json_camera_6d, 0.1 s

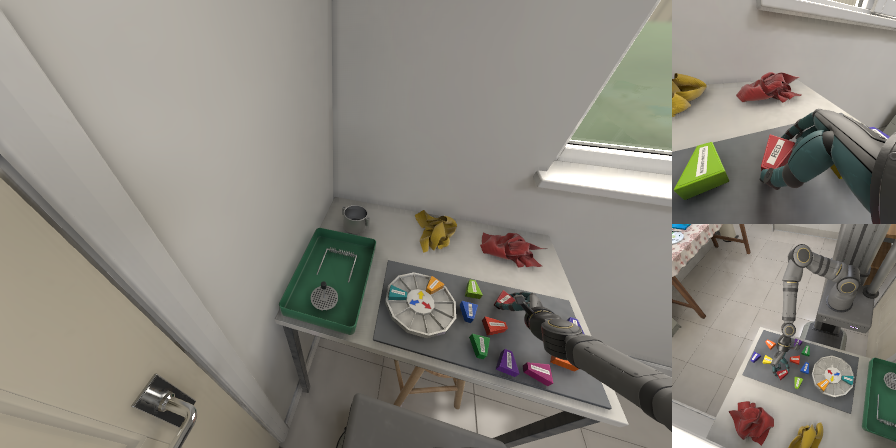R 490 220 744, -33 17 93, 86 -34 37, 30, tips 13 10 104, 13 67 105, 5 37 59. Base. Camera 704, 0 -73 -69
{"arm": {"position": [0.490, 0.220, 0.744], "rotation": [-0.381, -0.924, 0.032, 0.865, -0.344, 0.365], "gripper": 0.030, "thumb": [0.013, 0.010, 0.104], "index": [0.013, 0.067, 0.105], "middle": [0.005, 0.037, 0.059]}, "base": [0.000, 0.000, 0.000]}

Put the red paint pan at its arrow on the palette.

{"arm": {"position": [0.490, 0.211, 0.736], "rotation": [-0.381, -0.924, 0.032, 0.865, -0.344, 0.366], "gripper": 0.015, "thumb": [0.013, 0.025, 0.102], "index": [0.014, 0.050, 0.102], "middle": [0.005, 0.037, 0.056]}, "base": [0.000, 0.000, 0.000]}
